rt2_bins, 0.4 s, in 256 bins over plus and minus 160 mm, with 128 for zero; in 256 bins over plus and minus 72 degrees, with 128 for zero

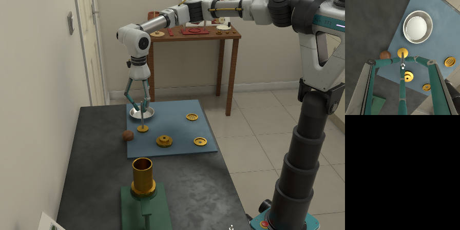R 484 -489 122, 0 1 -100, -86 52 1, 18, tips 0 -15 199, 14 8 200, -13 8 200. Base. Camera 1084 532 831, -51 -68 -53, -80 60 0

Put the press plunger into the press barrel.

0 128 128 128 128 128 128 250 128 134 128 123 125 128 133 126 128 128 128 128
